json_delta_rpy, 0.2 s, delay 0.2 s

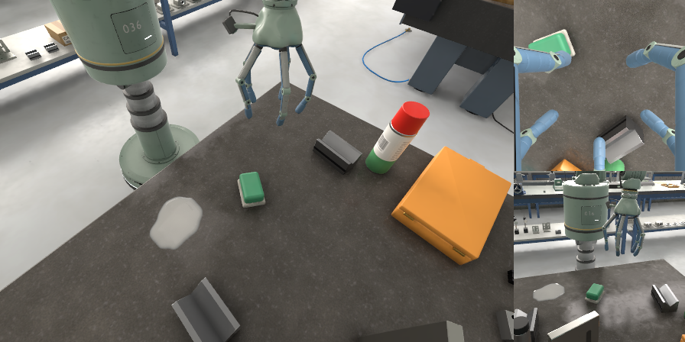R 687 -31 172, 14 -11 -98, 36 93 -5, 103, tips 0 -59 192, 54 -18 192, 34 46 192, -34 46 192, -54 -18 192. Camera 930 -425 550, -34 49 -80, 78 63 6

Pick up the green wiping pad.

{"arm": {"position": {"x": 8.1, "y": -20.1, "z": -13.3}, "rotation": {"roll": -0.5, "pitch": -1.9, "yaw": -3.2}, "grip": 0.54, "thumb": {"thumb_x": 0.0, "thumb_y": 3.2, "thumb_z": -0.5}, "index": {"index_x": -0.2, "index_y": 0.0, "index_z": -0.8}, "middle": {"middle_x": -0.6, "middle_y": 0.2, "middle_z": -0.8}, "ring": {"ring_x": 0.6, "ring_y": 0.2, "ring_z": -0.8}, "little": {"little_x": 0.2, "little_y": 0.0, "little_z": -0.8}}}
